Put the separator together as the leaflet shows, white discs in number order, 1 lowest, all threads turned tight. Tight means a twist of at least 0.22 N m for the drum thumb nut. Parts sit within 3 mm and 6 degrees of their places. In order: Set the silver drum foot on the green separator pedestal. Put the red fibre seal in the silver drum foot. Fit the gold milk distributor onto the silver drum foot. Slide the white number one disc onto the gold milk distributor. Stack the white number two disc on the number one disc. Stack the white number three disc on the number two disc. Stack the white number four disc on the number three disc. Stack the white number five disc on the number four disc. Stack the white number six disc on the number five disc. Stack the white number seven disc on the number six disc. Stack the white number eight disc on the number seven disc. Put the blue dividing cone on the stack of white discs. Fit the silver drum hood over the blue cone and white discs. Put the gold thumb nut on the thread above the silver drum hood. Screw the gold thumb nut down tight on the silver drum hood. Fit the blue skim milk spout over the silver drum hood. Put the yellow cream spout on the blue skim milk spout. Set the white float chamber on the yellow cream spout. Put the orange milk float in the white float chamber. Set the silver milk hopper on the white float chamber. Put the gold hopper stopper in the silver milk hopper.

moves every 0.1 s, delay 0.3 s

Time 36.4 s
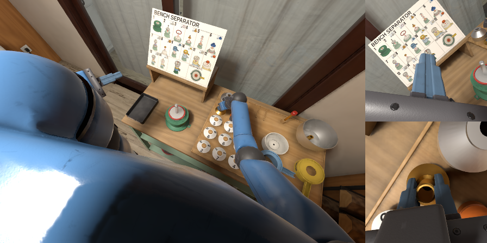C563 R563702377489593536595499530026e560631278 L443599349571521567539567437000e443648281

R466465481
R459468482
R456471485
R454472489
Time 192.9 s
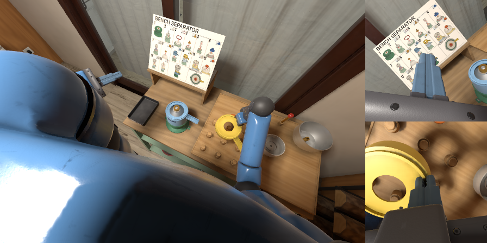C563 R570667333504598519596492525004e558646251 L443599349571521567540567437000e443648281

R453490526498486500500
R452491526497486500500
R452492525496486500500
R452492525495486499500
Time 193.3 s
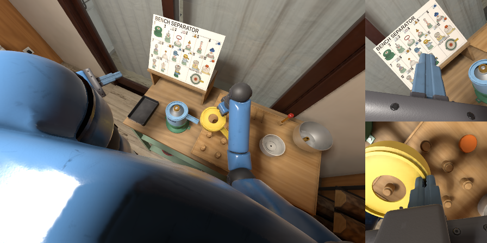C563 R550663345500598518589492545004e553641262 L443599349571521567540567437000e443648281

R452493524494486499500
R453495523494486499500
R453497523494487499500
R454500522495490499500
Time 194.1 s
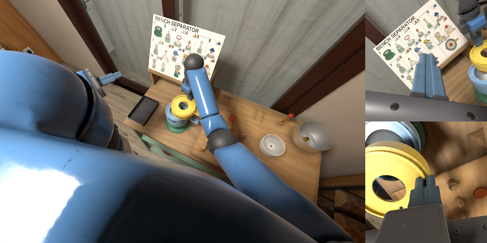C563 R508659366500600502565499576004e533618289 L443599349571521567540567437000e443648281

R498513501
R501507500
hold
hold
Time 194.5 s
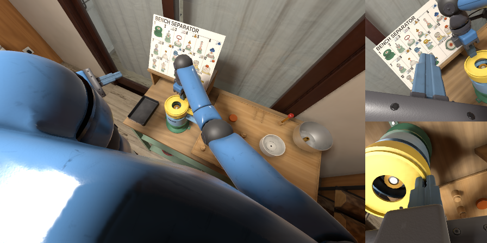C563 R501665370500600500563500578004e528609294 L443599349571521567540567437000e443648281

hold
R501502498499503500500
R502504497498506500500
R501507498
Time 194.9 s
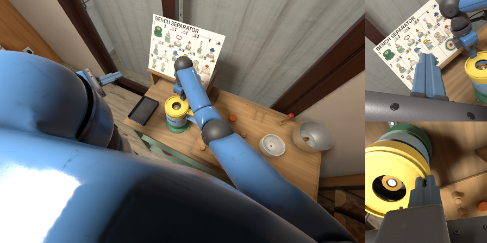C563 R501667370500600500563500578004e528609294 L443599349571521567540567437000e443648281

R500509499499501500516
R500507499
R500503500
hold
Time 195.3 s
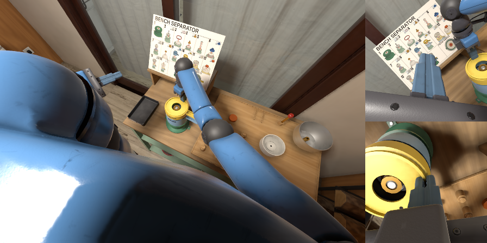C563 R501669369500600499567501574004e528608295 L443599349571521567539567437000e443648281

hold
hold
R500492500500500500504
R502484499
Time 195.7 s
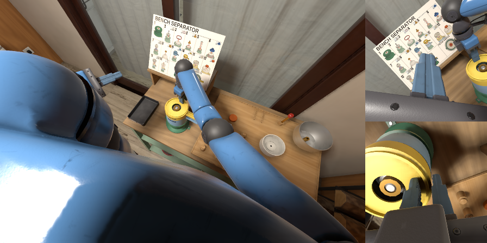C563 R501671369500600498567501574020e528608295 L443599349571521567540567437000e443648281

R508483497
R518486494500501500500
R532493490501503501500
R545500487501504501500
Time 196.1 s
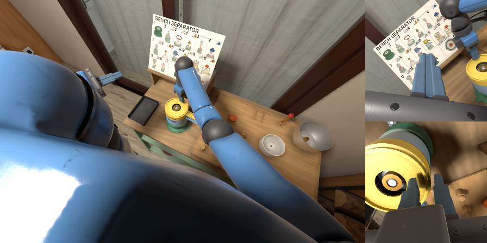C563 R502666369500600498567501574024e528608295 L443599349571521567540567437000e443648281

R551507484501504500500
R552511483501505500500
R552513483502506500500
R552513483502506500500
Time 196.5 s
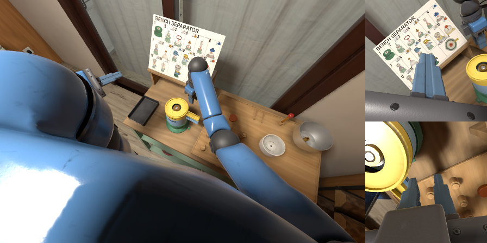C563 R517664364499600500570501571024e536618289 L443599349571521567540567437000e443648281

R551514483501506500500
R550514483501505501500
R551514484502505501500
R551514484502506500500
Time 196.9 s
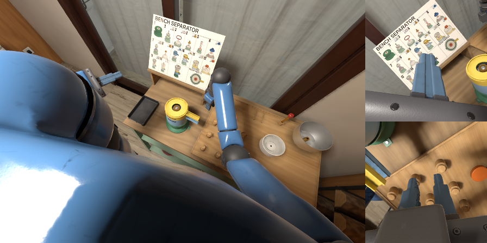C563 R537669358498600503576499566024e547630279 L443599349571521567539567437000e443648281

R550514483502506500500
R550514483502506500500
R551514483501506501500
R551514483501506501500
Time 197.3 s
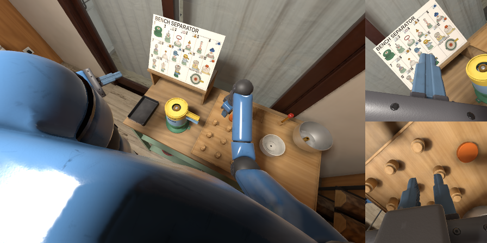C563 R562676350497600506582499558024e556637270 L443599349571521567539567437000e443648281

R551513483502505500500
R551513483502505500500
R551512483502506501500
R551512483502506501500
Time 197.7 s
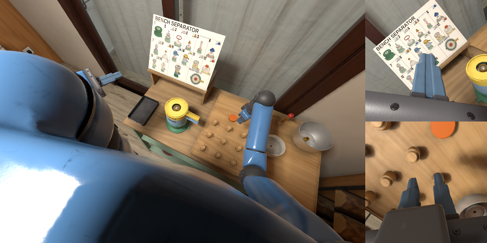C563 R585682342496600508586499550024e564640263 L443599349571521567539567437000e443648281

R551512483501506501500
R551512483501506501500
R551512483502506500500
R551512483502506500500
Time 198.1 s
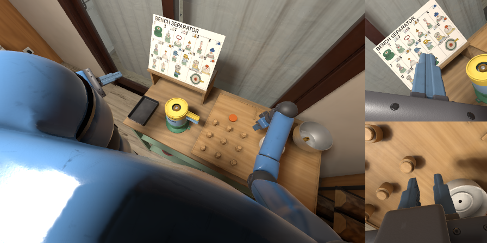C563 R607688335495599512590499543024e572641258 L443599349571521567539567437000e443648281

R551513483502505501500
R550514484501505501500
R544516486501504500500
R535516489501502500500
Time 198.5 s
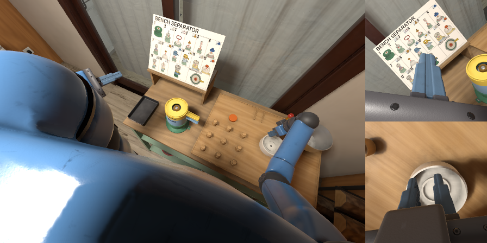C563 R630694327495599515594500535024e581639257 L443599349571521567539567437000e443648281

R522514492
R510511496
R503506499
hold
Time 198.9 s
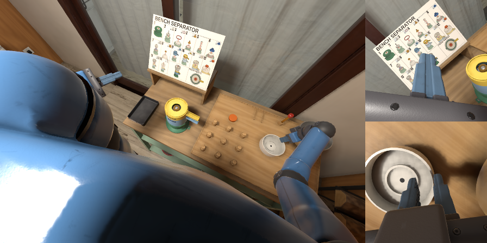C563 R647701321494598516595501530024e591634258 L443599349571521567539567437000e443648281

hold
hold
R500503501
R500507502
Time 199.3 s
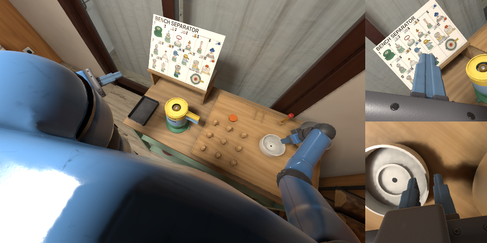C563 R649703321494598517595500530024e594632259 L443599349571521567540567437000e443648281

R500510502
R500513501
R500515500
R500514500500500499476
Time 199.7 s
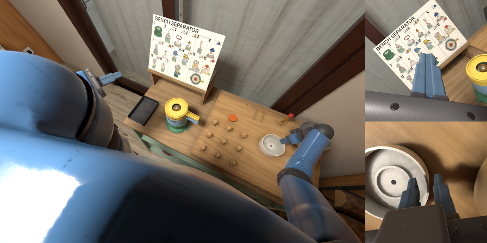C563 R649705321494598516595500530024e594632259 L443599349571521567539567437000e443648281

R500510500
R500505500
hold
hold
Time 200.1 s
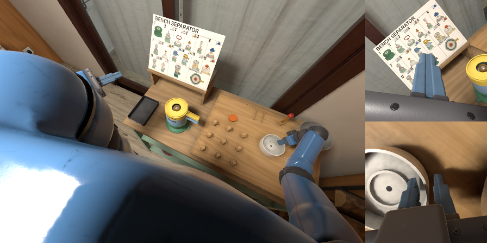C563 R649711322495599516595500531024e595631260 L443599349571521567539567437000e443648281

hold
R500491499
R499482500
R492475502
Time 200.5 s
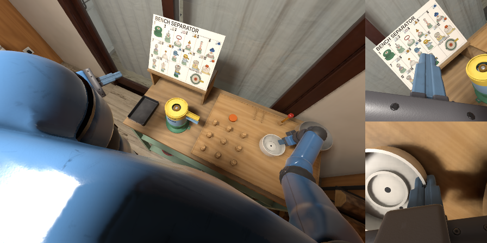C563 R649712322495599516595500531005e595630261 L443599349571521567539567437000e443648281

R482470505
R470469508
R460470512
R455473513
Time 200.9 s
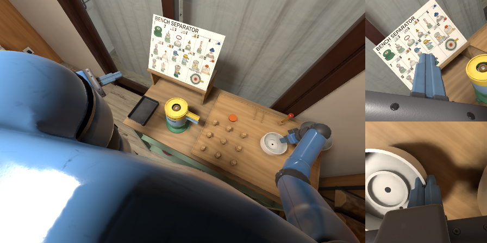C563 R647704322495599516595499530004e592633259 L443599349571521567539567437000e443648281

R453476514
R452478514
R452479514
R451480515
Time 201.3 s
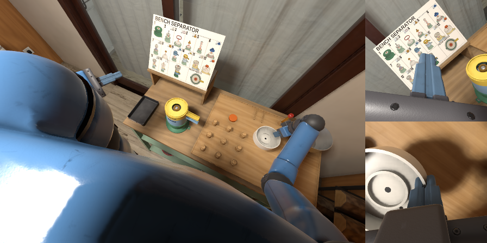C563 R629691327496599516595499530004e582639256 L443599349571521567540567437000e443648281

R450481515
R450482515
R451482515
R451483515
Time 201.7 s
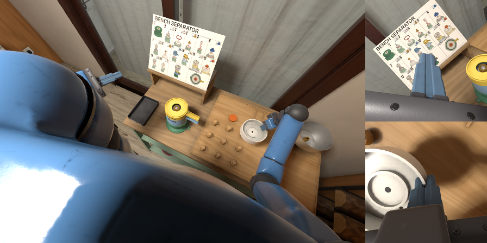C563 R608682333496599516595499530004e573641256 L443599349571521567539567437000e443648281

R450483515
R450483515
R450484515
R450485516
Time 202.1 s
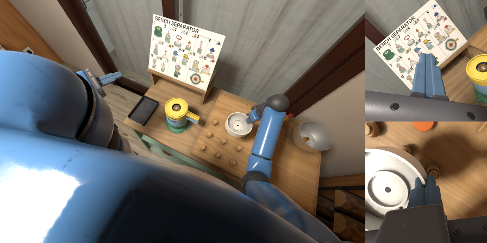C563 R589676339496599516595499530004e566642258 L443599349571521567540567437000e443648281

R450485515
R450486515
R450486515
R449487515
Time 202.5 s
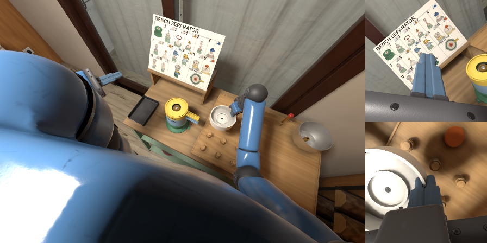C563 R567669346496599516595499530004e559640263 L443599349571521567540567437000e443648281

R449488515
R449489515
R449490515500500500500
R449493515
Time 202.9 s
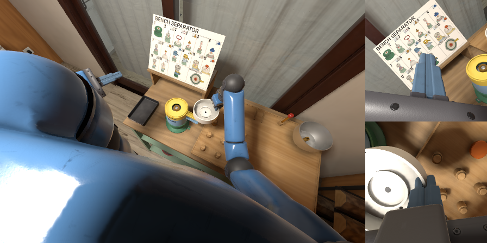C563 R542662353496599516595499530004e551637270 L443599349571521567540567437000e443648281

R450496515
R456501513500500501500
R465506510
R479509506
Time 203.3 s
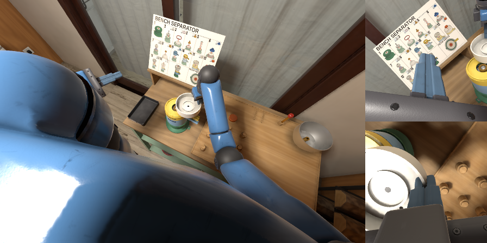C563 R519659360497599516595499530004e541630277 L443599349571521567540567437000e443648281

R491509503
R498505500
hold
hold
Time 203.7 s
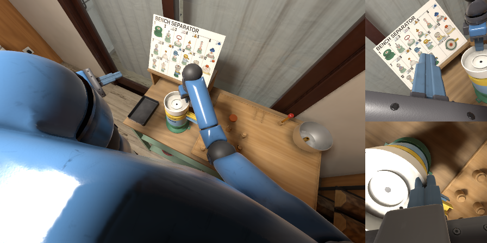C563 R506662364496599516595499530004e534625282 L443599349571521567540567437000e443648281

hold
R500502500499500501500
R501504499
R501505499
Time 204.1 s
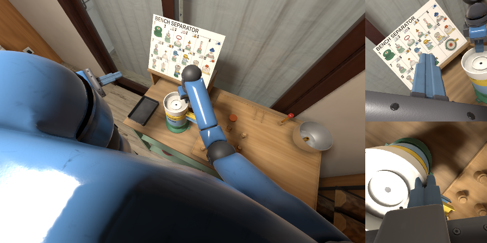C563 R506663364496599516595499530004e533625281 L443599349571521567539567437000e443648281

R500507499500499500517
R500505499
R500502499
hold
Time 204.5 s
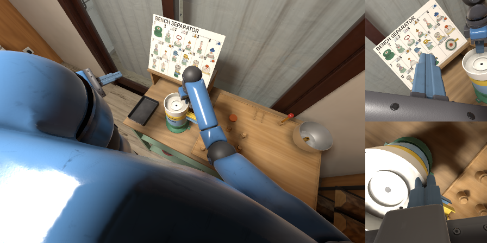C563 R506665364495599515595500530004e534626281 L443599349571521567539567437000e443648281

hold
R500500500
hold
hold
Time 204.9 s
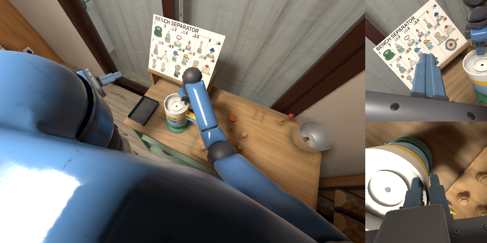C563 R506666364495599515595500531021e534626281 L443599349571521567540567437000e443648281

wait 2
R500492500
R500483500500500500540
R501476500500500501540
R504473500500500500540
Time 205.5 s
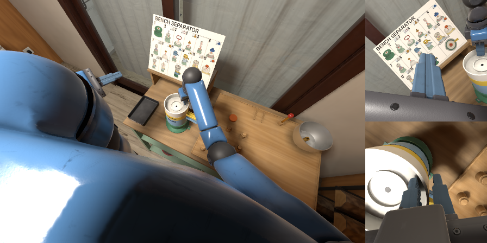C563 R506666364495599515595500531021e534626281 L443599349571521567540567437000e443648281

R512479499500500500540
R521490499501500500540
R532503499501500501533
R542512499502501501500
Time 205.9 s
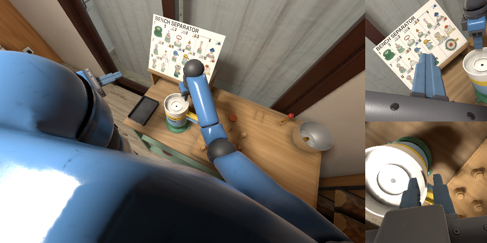C563 R508656364495599515595500531030e534624283 L443599349571521567540567437000e443648281

R546520500
R546525499502500500500
R545526499503500501500
R544527499503500501500
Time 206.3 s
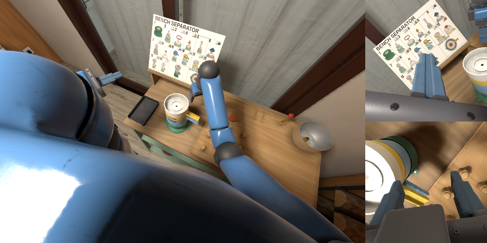C563 R523658363494598518595501530070e540628281 L443599349571521567540567437000e443648281

R543529500503500500500
R542529500503500500500
R543529500503500501500
R543530501
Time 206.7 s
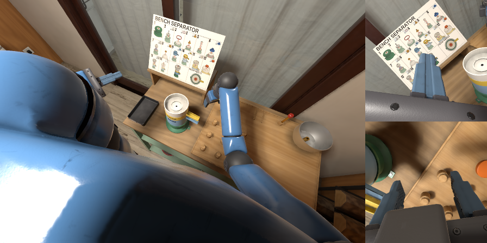C563 R543670363492597521595501531070e550634275 L443599349571521567539567437000e443648281

R542531501502500500500
R541531502503500500500
R540532502503501501500
R538532502503501501500
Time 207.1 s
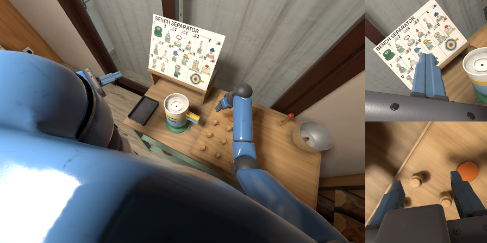C563 R561683364491597524595501531070e557636270 L443599349571521567539567437000e443648281

R532531502
R523528503
R513521502501500499500
R505513501
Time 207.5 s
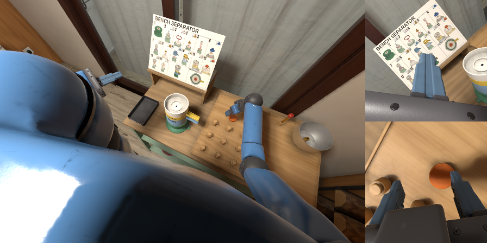C563 R578698364490595528595501530070e564636270 L443599349571521567539567437000e443648281

R501506499
R500501499
hold
hold
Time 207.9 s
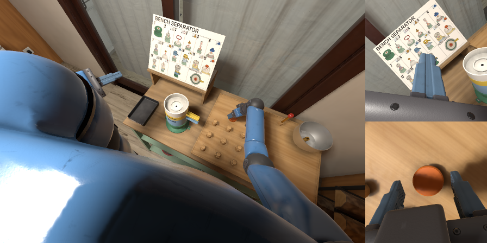C563 R583706365490595529595500530070e568634272 L443599349571521567539567437000e443648281

R500503500
R501506500
R501509500
R500511500
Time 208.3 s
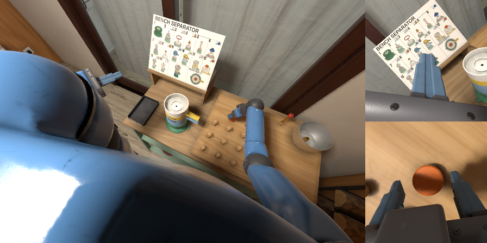C563 R583706365491595529595500530070e568634272 L443599349571521567539567437000e443648281

R500512500
R500511500500499500477
R500508500
R500504500
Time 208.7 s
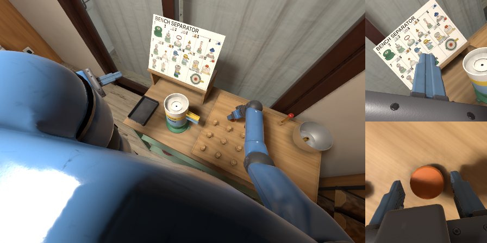C563 R584711365491595529595500530070e568633274 L443599349571521567540567437000e443648281

hold
hold
hold
R500492500
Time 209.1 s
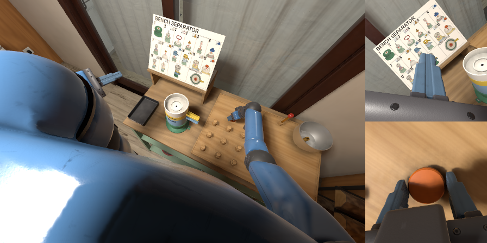C563 R584714365490595529595500531051e569632275 L443599349571521567539567437000e443648281

R499482500500500500496
R493471499
R485462499
R476458499
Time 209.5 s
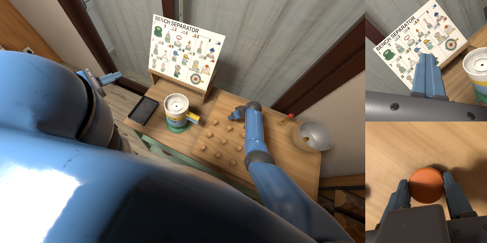C563 R584711365490595529595500531050e568632275 L443599349571521567539567437000e443648281

R469458498
R464461498
R462462499
R460465498
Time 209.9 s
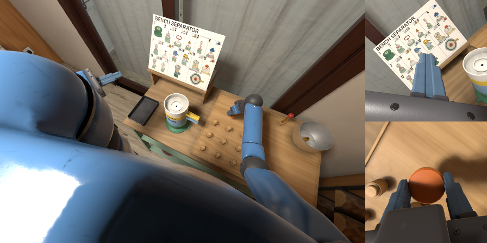C563 R576695365491595529595500531050e565636270 L443599349571521567539567437000e443648281

R458466497
R457468497500500501500
R457469498
R456471498
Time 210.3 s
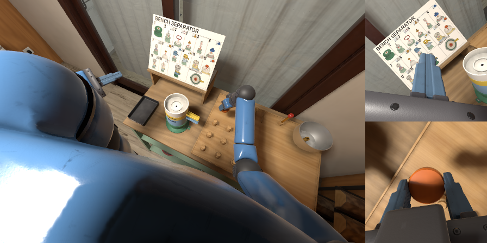C563 R559679364491595529595500531050e558638268 L443599349571521567540567437000e443648281

R455472497
R454474497
R453476497
R452478497
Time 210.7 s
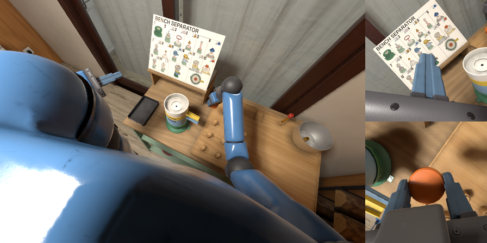C563 R542667363490595530595500531050e551637270 L443599349571521567540567437000e443648281

R451481496
R449485496
R450490496
R454498497
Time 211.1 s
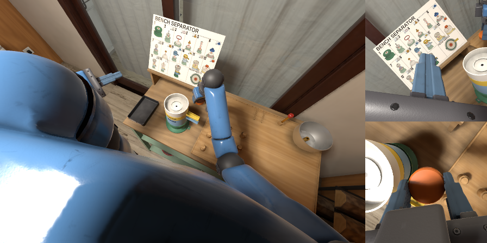C563 R519655361490595530595500531050e543634273 L443599349571521567540567437000e443648281

R460506498
R472515498
R484520499
R494519499
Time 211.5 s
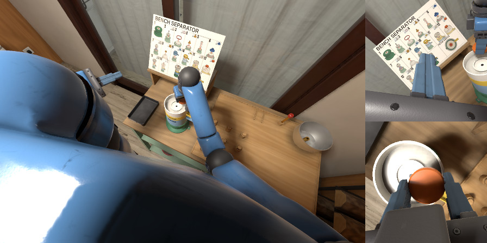C563 R500652360490595529595500531050e533630275 L443599349571521567540567437000e443648281

R499513499
R500507499
hold
R500500500
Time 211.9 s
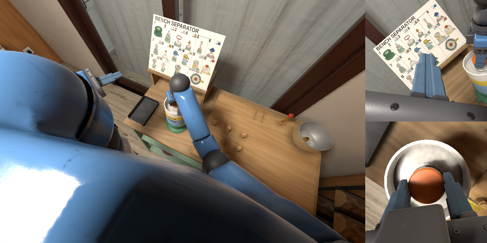C563 R491660359490595529595500531050e529630274 L443599349571521567540567437000e443648281

hold
hold
R500503500
R500506500500501499500
R500508499
